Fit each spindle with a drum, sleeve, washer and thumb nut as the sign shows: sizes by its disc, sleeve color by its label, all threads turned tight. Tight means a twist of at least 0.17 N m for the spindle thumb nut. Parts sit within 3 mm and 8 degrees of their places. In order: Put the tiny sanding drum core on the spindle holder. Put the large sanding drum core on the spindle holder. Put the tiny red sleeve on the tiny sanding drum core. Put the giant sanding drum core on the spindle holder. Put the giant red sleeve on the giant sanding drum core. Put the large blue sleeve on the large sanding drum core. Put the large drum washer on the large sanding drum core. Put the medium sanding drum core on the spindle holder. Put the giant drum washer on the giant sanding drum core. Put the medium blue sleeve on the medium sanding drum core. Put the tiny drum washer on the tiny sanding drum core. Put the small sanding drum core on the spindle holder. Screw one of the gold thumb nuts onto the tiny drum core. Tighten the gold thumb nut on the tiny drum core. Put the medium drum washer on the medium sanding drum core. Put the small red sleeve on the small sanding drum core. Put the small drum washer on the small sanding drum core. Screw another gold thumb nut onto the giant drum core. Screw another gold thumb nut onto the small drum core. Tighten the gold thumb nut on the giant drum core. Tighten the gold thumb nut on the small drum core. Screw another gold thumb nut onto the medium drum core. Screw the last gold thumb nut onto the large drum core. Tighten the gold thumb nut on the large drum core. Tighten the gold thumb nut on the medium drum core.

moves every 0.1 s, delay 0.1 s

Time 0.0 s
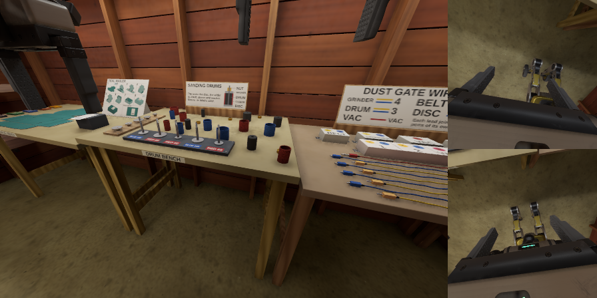C528 R521492299500600500598500479110e557466243 L435514312500600500598500479110e395484257 E512528

hold
R500498500 L500498500
R500494500e500494500 L500494500e500494500
R500488500e500486500 L500487500e500487500
R500481500e500481500 L500481500e500481500
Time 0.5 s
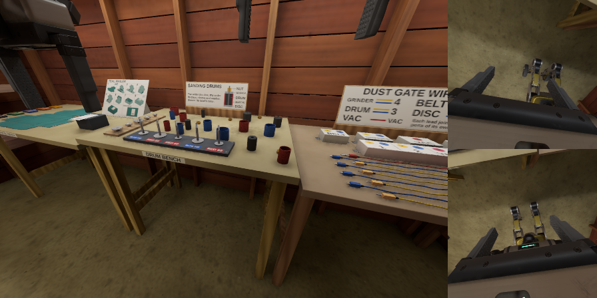C528 R521492299500600500598500479110e556467244 L435513312500600500598500479110e396485257 E512528

R500476500e499480501 L500477500e501478500
R500474500e498480502 L500474500e502477500
R500477500e499480501 L500476500e501478500
R500479500e500480500 L500479500e500479500
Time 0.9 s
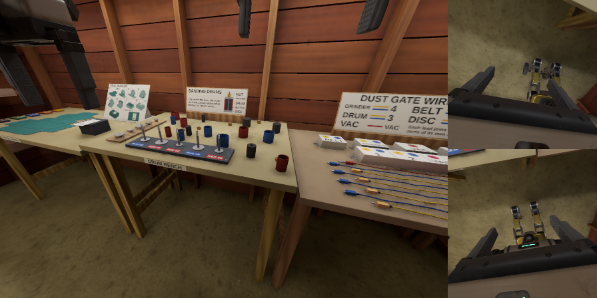C528 R521490299500600500598500479110e556467244 L435512312500600500598500479110e396484257 E512528

R500480500e500479500 L500480500e500479500
R500479500e500479500 L500480500e500479500
R500479500e500479500 L500479500e500479500
R500479500e500479500 L500479500e500479500
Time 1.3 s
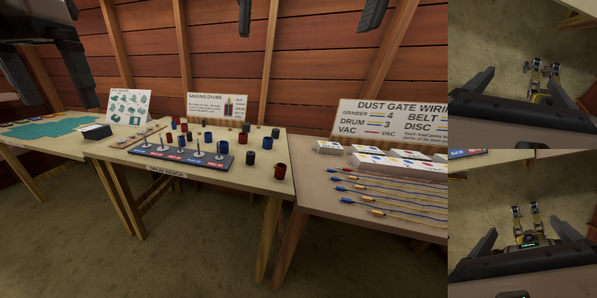C528 R521490299500600500598500479110e556467244 L435512312500600500598500479110e396484257 E512528

R500480500e500479500 L500480500e500480500
R500481500e501479500 L500481500e499480500
R500480500e501479500 L500480500e499480500
R500479500e500479500 L500479500e500479500
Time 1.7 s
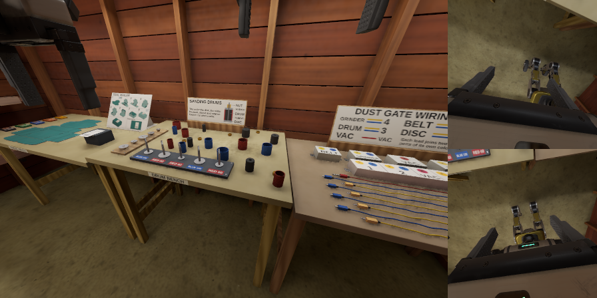C528 R521490299500600500598500479110e556467244 L435512312500600500598500479110e396484257 E512528

R500479500e500479500 L500479500e500479500
R500481500e501479499 L500481500e499480500
R500485500e502478498 L500485500e498482500
R500491500e502484498 L500491500e498487500
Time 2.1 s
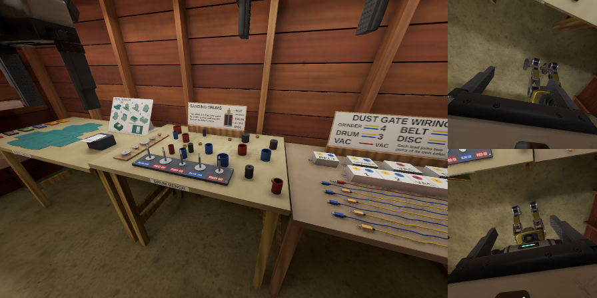C528 R521491299500600500598500479110e556467244 L435512312500600500598500479110e396484257 E512528

hold
hold
hold
hold
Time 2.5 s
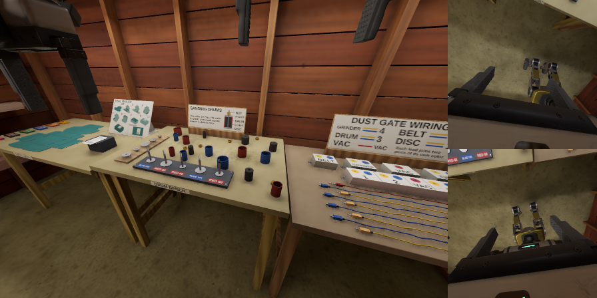C528 R521492299500600500598500479110e557466243 L435514312500600500598500479110e395484257 E512528

hold
B500500502
B501500508
B502500518
B502500530
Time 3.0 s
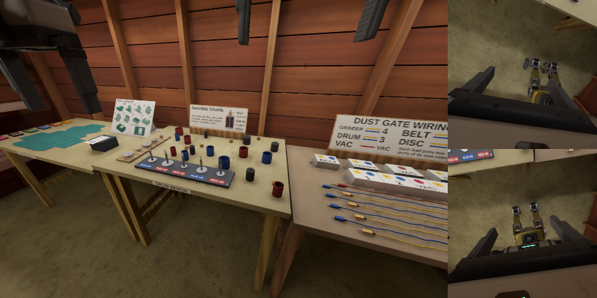C527 R521492299500600500598500479110e557466243 L435514312500600500598500479110e396484257 E512528

L499500500 B503500541
B504500550
R499500500 B505500559
L500500500 B505501566
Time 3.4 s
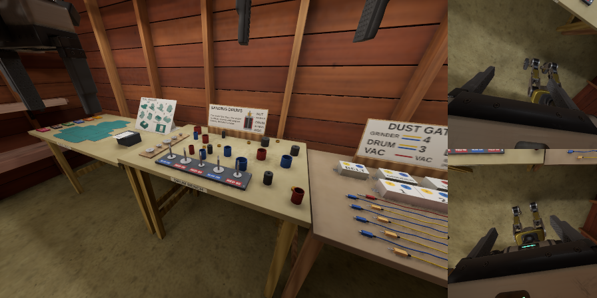C528 R521492299500600500598500479110e556466243 L435514312500600500598500479110e395484257 E512528

L499500499 B506501572
B506500576
B506500578
B506500579
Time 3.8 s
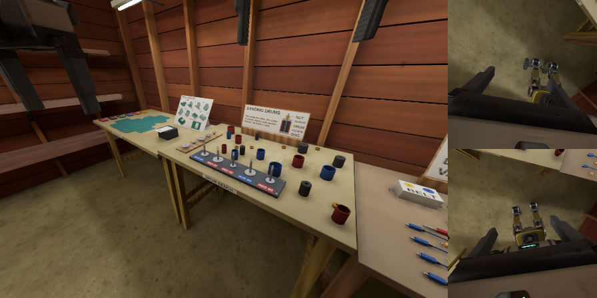C528 R521492299500600500598500479110e557466241 L435514311500600500598500479110e396484259 E512528

B506501579
B506501577
B506501573
B505500568
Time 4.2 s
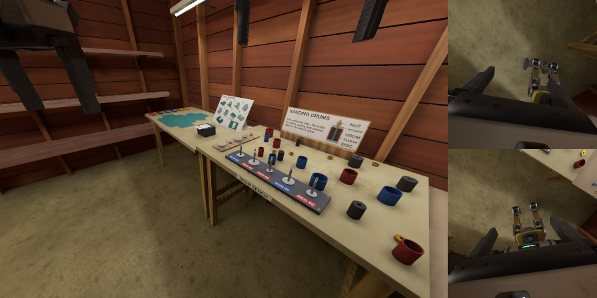C528 R521492299500600500598500479110e557466242 L435514311500600500598500479110e396484259 E512528

B505500561
B504500553
B503500543
B503500533
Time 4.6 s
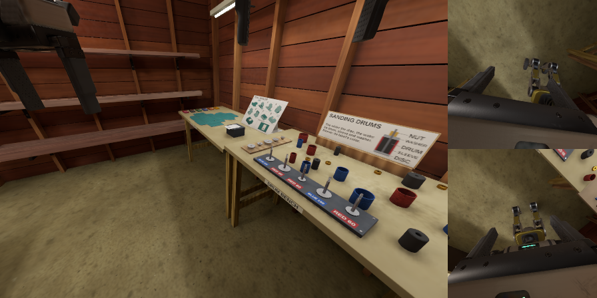C528 R521492299500600500598500479110e557466242 L435514311500600500598500479110e396484258 E512528

L501499500 B502500523
B501500512
R501500500 L501500501 B502500503
L501500500 B509500499
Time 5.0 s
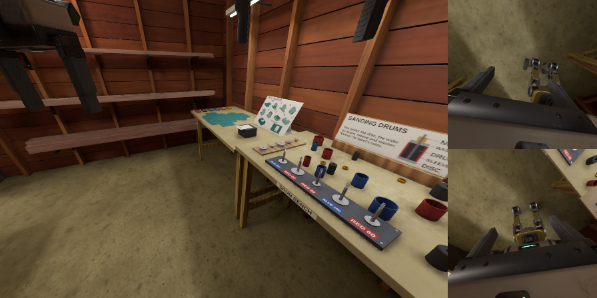C528 R521492299500600500598500479110e557466243 L435514312500600500598500479110e395484257 E512528

B518500499
B528500500
B536500501
B544500501
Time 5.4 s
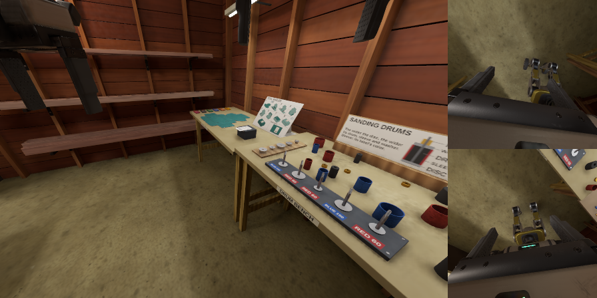C527 R521492299500600500598500479110e556466242 L435514312500600500598500479110e395484255 E512528

B551500500
B557500500
B561500500
B565500500
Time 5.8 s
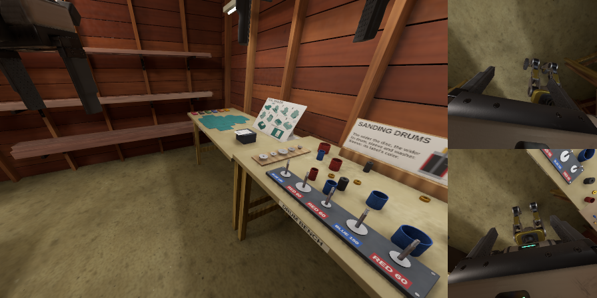C528 R521492299500600500598500479110e557466243 L435514312500600500598500479110e395484257 E512528

B568500500
B570500500
B571500500
B570500500
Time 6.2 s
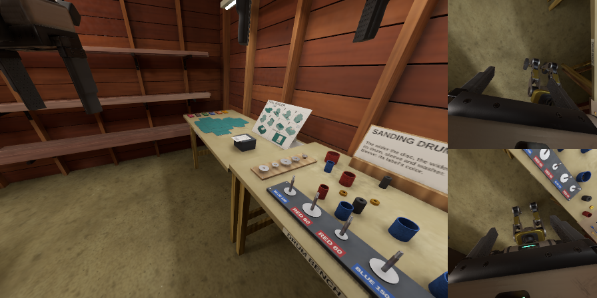C528 R521492299500600500598500479110e557466243 L435514312500600500598500479110e395484257 E512528

B568500500
B564500500
B560500500
B554500500
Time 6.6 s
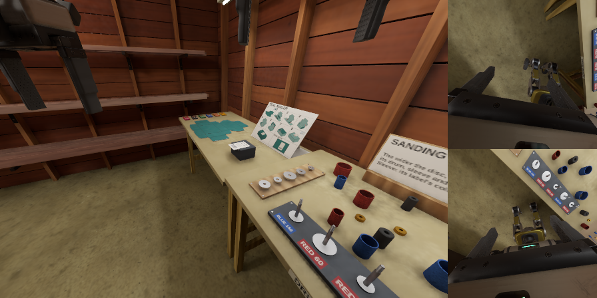C528 R521492299500600500598500479110e556466240 L435514312500600500598500479110e395484253 E512528

B548500500
B541500500
B533500500
B525500500
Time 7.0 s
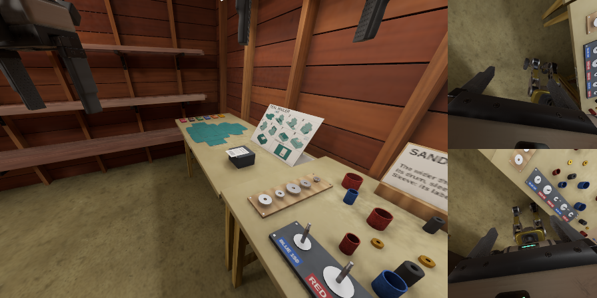C528 R521492299500600500598500479110e557466243 L435514312500600500598500479110e395484256 E512528

B516500500
hold
B501500496
B501500487
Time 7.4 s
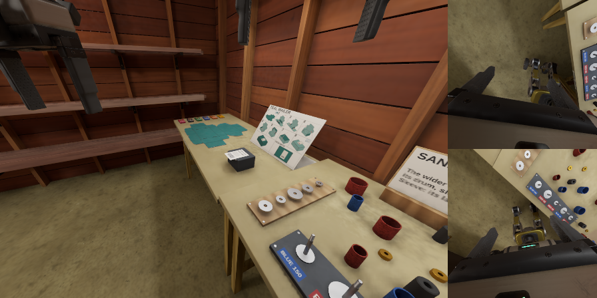C528 R521492299500600500598500479110e557466243 L435514312500600500598500479110e395484257 E512528

B504500476
L501501502 B507500466
R501500501 B508500457
L501500500 B509500449
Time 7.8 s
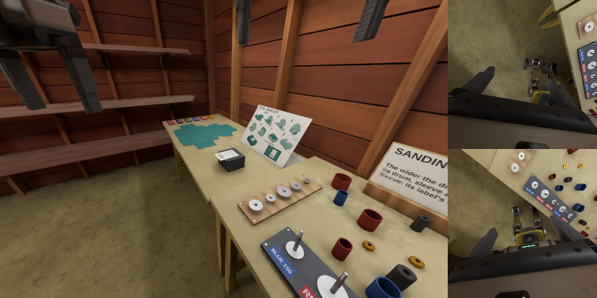C528 R521492299500600500598500479110e556466244 L435514312500600500598500479110e395484255 E512528

R501500499 B510499441
R501500500 L501500501 B512499434
B513499428
B513499424
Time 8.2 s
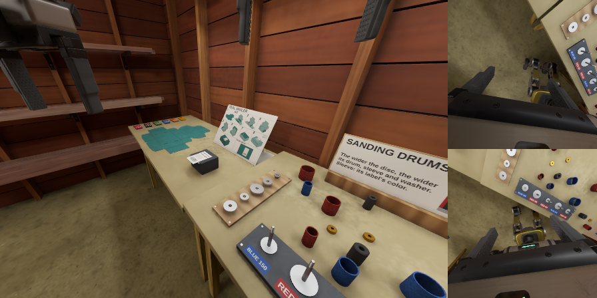C528 R521492299500600500598500479110e556466244 L436514312500600500598500479110e394484253 E512528

B513499421
R501500499 B513499419
B513499418
L501500500 B514499420
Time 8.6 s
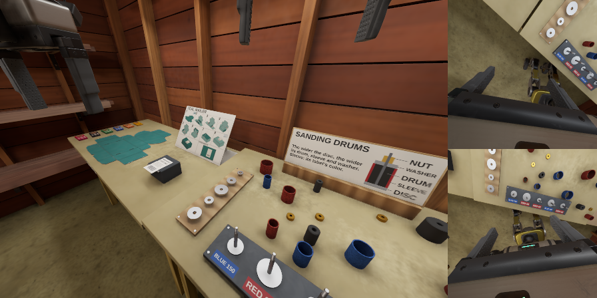C528 R521492299500600500598500479110e556466244 L436514312500600500598500479110e394484253 E512528

B513499422
B512499426
B512499431
B511500437
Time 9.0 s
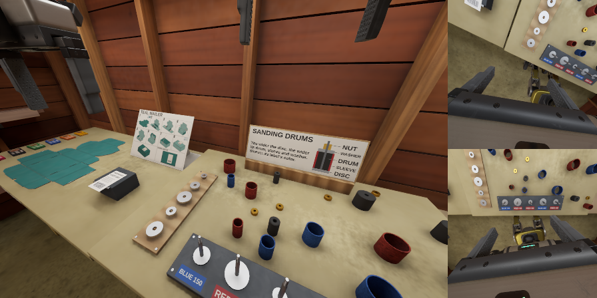C528 R521492299500600500598500479110e557466243 L436514312500600500598500479110e396484257 E512528

L499500500 B509500444
R499500500 B508500453
B507500462
B505500471
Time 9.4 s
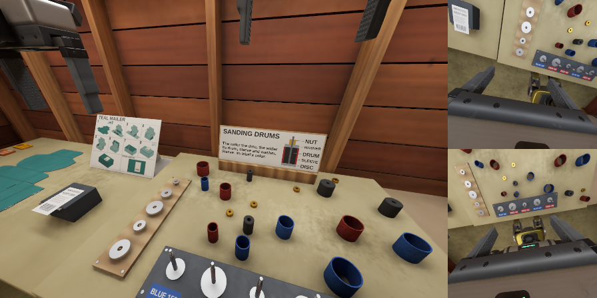C528 R521492299500600500598500479110e557466243 L436514312500600500598500479110e396484257 E512528

L499500500 B503500481
B501500491
R499500500 L499500499
R499500500
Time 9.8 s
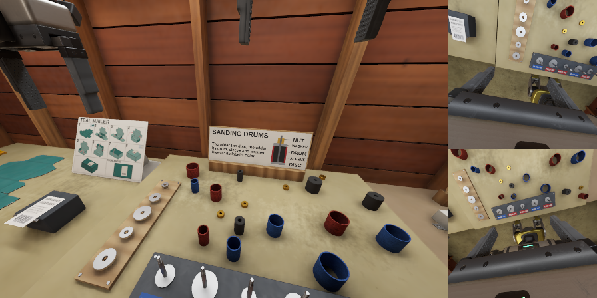C528 R521492299500600500598500479110e557466243 L435514312500600500598500479110e396484257 E512528

hold
L500500500
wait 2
E497505
E484526
E466553
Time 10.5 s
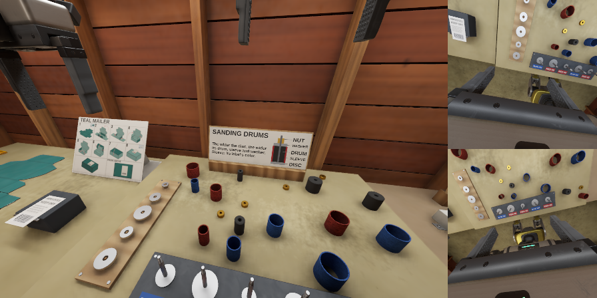C528 R521492299500600500598500479110e557466244 L435514312500600500598500479110e395484257 E512528

E454572
E456570
E470547
hold
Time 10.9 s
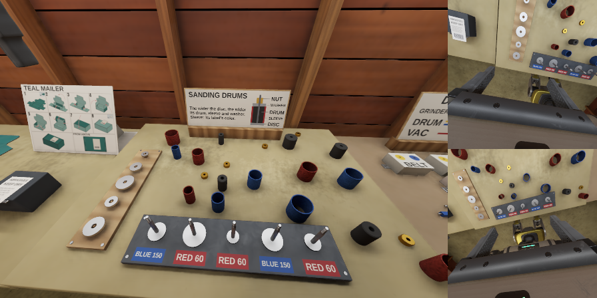C542 R510487304500600500600500494110e553460254 L423508303500600500600500494110e392478242 E503542

hold
hold
hold
hold
hold
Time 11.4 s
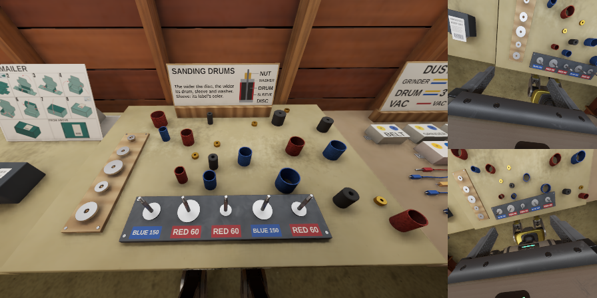C547 R506485305500600500600500499110e552459258 L419506300500600500600500499110e391477238 E500547

B499500501
B496500504
B492500507
B493500506
hold
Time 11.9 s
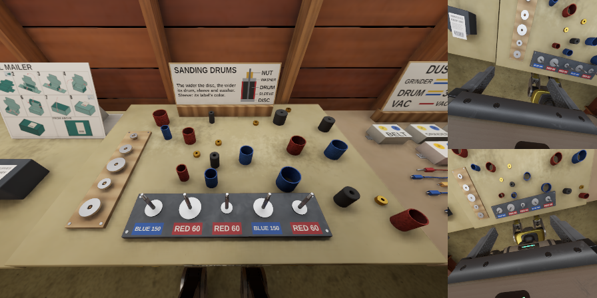C547 R506485305500600500600500499110e552459258 L419506300500600500600500499110e392477239 E500547

hold
hold
hold
hold
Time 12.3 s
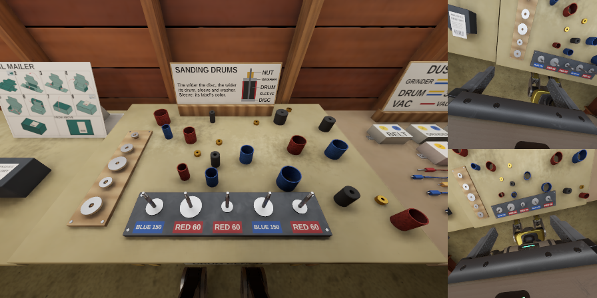C547 R506485305500600500600500499110e552459258 L419506300500600500600500499110e391477238 E500547

hold
hold
hold
L498501498500500499500
L496501497500499497500
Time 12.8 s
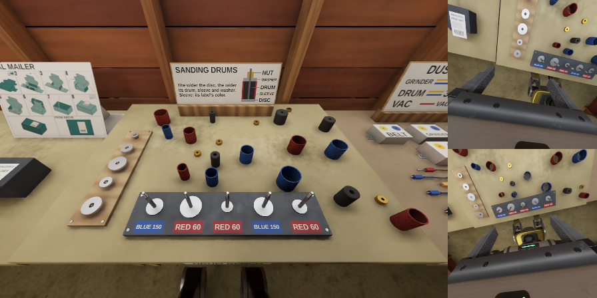C547 R506485305500600500600500499110e552459258 L419506300500600500600500499110e391477238 E500547

L494502495500499496500e494506493
L493504493500499494500e492508490
L493505491501499492500e489512488
L492507490501499491500e487516487
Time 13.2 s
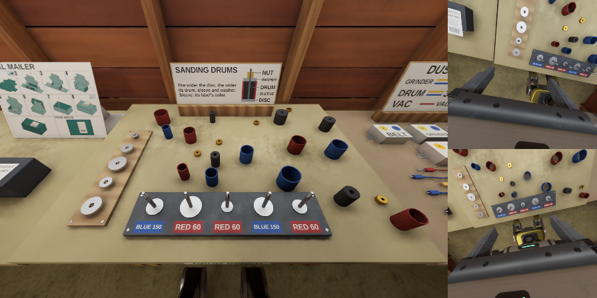C547 R506485305500600500600500499110e552459258 L417507298506600500600494501110e389479235 E500547

L491509489500499489500e486519487
L493510489500500487500e485522487
L495512489500501486500e484526488
L498514489500502484500e483530490
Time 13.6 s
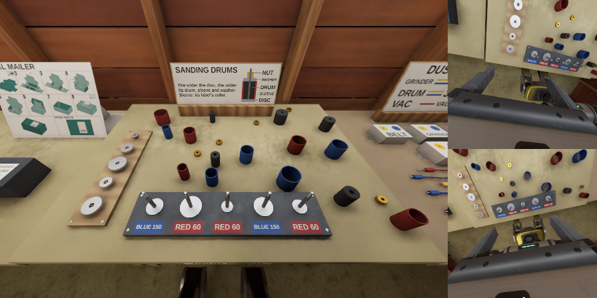C547 R506485305500600500600500499110e552459258 L413511293522597501597478502110e383487229 E500547

L501515490500504483500e483534493
L506515492501506482500e484537496
L511516493501509481500e486538501
L515515494500511481500e487540506
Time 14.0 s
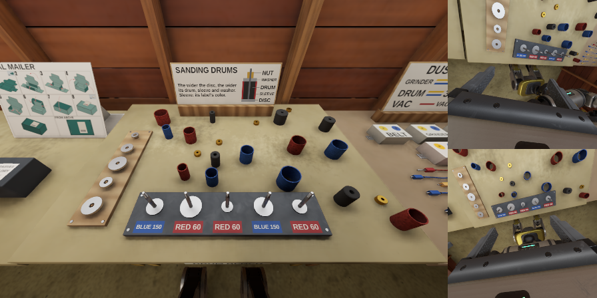C547 R506485305500600500600500499110e552459258 L414517289546589500589454496110e375502226 E500547

L519514497500512481500e489540512
L522513502500513481500e492538520
L525513507499512483500e494538528
L526515516498510485500e499539537
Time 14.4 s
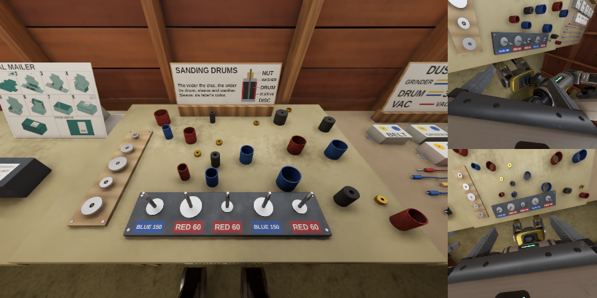C547 R506485305500600500600500499110e552459258 L422524288569572490570431482110e371519232 E500547

L527517525496508488500e503537546
L529520534494505493500e508526549
L533522541494503498500e513517551
L536525544493501502500e518513552
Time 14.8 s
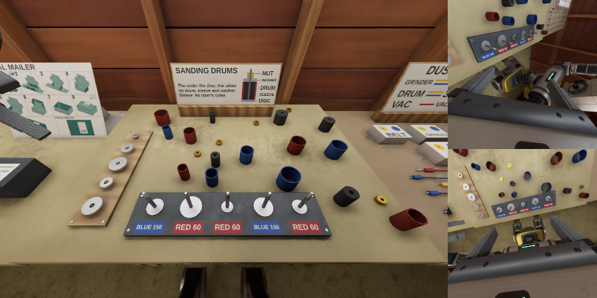C547 R506485305500600500600500499110e552459258 L434531298578558477554419479110e372534250 E500547

L539529544493499507500e522507551
L541530542494498511500e526500550
L542530539495499514500e529494547
L542529535497499516500e531489543
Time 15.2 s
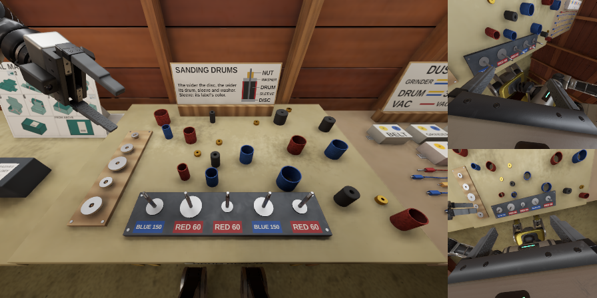C547 R506485305500600500600500499110e552459258 L451542316573562470561422486110e382537272 E500547

L539528531500498518500e533484540
L535526528502498520500e533480534
L529524527504498521500e535478530
L524521525507498521500e533477524
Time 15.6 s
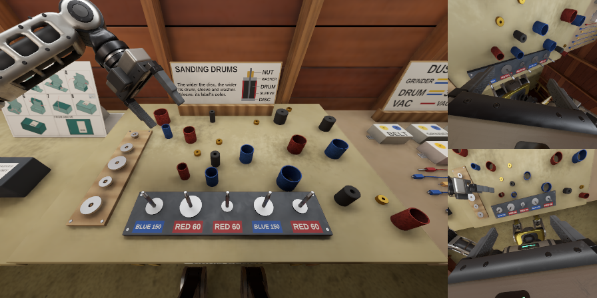C547 R506485305500600500600500499110e552459258 L469555330551580470581443487110e400528293 E500547

L519518524508497520500e531478519
L514514523509497519500e530476515
L510510522509498518500e528478511
L506507520509498516500e526481509
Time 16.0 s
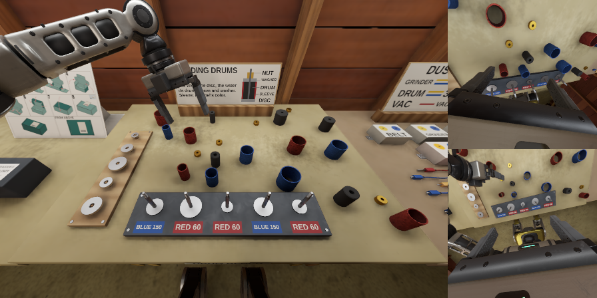C547 R506485305500600500600500499110e552459258 L477562340526595482595471485110e414518300 E500547

L504503518509498514500e523481506
L502501516509498512500e519484504
L501500513508499510500e514489502
L500499510506499507500e512490502
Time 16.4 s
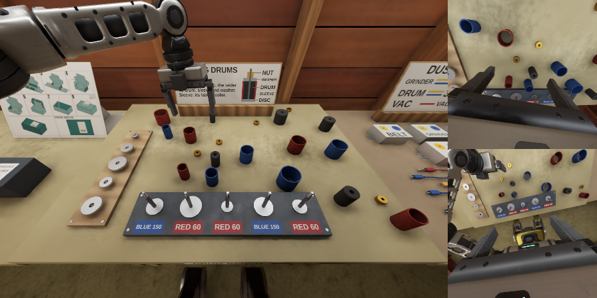C547 R506485305500600500600500499110e552459258 L479563347508599493598491485110e421512302 E500547

L499499508504499505500
hold
L500500501501500501500
hold
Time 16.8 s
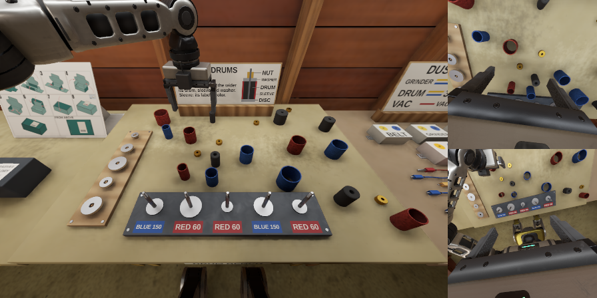C547 R506485305500600500600500499110e552459258 L479563351500600500599500486110e425510302 E500547

hold
R501501501 L501501501500500500493
R506505504500501500500e508501503 L502504509502500500500
R512512509501502500496e518503508 L505508518505500499477
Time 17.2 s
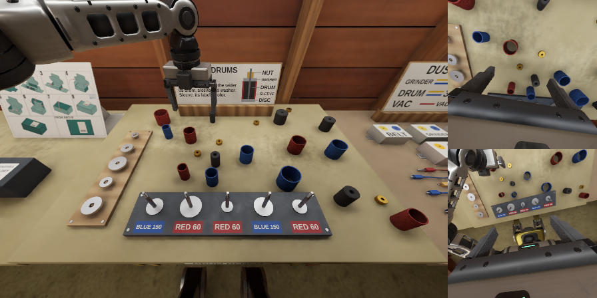C547 R506485306500600500600500499110e552459258 L479563351500600501599500486110e425510303 E500547

R521520515501504500500e530506514 L508514531510500499500
R529526520502505500496e537510517 L511519541513500498465
R533530523503506500500e538511515 L512522548515500498500
R534532524503506500497e537514514 L512523551516500498483
